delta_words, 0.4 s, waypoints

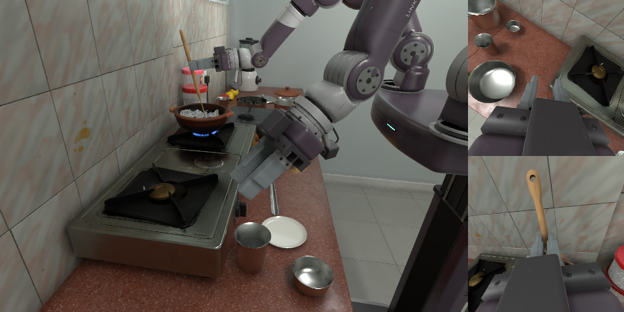R -135 146 969, -98 14 -10, -10 0 100, 10. L 21 230 374, -68 71 -18, -26 -1 97, 34. Base. Camera 511, 1 44 90, 100 -2 0

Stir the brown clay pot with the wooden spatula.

R left 6 up 56 away 5 cw 16 close 10 L right 1 near 1 tipaway 0 B500500500
